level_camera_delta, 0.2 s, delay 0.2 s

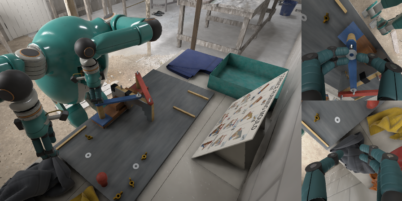R -313 488 334, -1 100 0, 31 0 -95, 34, tips 0 -27 145, 12 25 146, -12 24 146. L -229 534 600, 0 100 1, -15 -1 99, 13, tips 0 17 129, 12 -13 130, -12 -13 130. Base. Camera 686, -1 67 74, 100 2 0

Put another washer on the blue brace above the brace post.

R500500500500500500501t500500500i500500500m500500500 L492506497500500500487t500498499i500502499m500503499 B500500500
